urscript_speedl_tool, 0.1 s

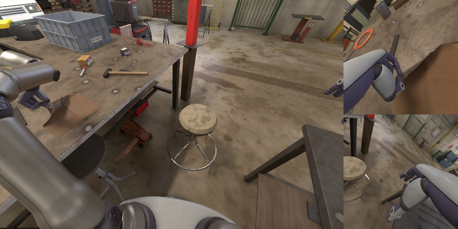R 454 224 242, 0 100 0, 50 0 86, 106, tips 16 -12 136, 28 115 137, 6 116 138, -18 116 134. L -605 430 427, 14 99 0, 99 -14 -2, 0, tips 16 -43 112, 23 -54 114, 6 -32 82, -11 -29 72. Camera 503, 0 74 67, 100 0 0

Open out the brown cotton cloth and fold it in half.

speedl(in_tool([0.000, 0.000, 0.000, 0.00, 0.00, 0.00]), a=5) # right
rq_move(0) # right
set_thumb([0.000, 0.000, 0.000]) # right
set_index([0.000, 0.000, 0.000]) # right
set_middle([0.000, 0.000, 0.000]) # right
set_ring([0.000, 0.000, 0.000]) # right
speedl(in_tool([0.000, 0.092, 0.124, 0.03, -0.05, 0.23]), a=5) # left
rq_move(255) # left
set_thumb([0.000, 0.000, 0.000]) # left
set_index([0.000, 0.000, 0.000]) # left
set_middle([0.000, 0.000, 0.000]) # left
set_ring([0.000, 0.000, 0.000]) # left
